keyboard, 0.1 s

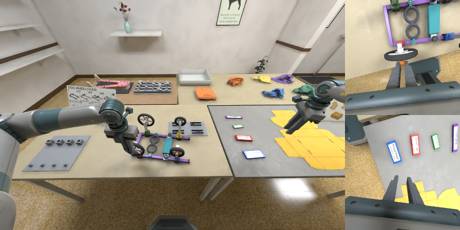R 649 500 415, 0 100 0, 37 0 93, 27. L -217 531 311, 0 100 -1, 99 0 -12, 12. Base. Head 0 43. Camera 709, 0 68 73, 100 0 0

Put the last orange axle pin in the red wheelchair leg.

L> x12
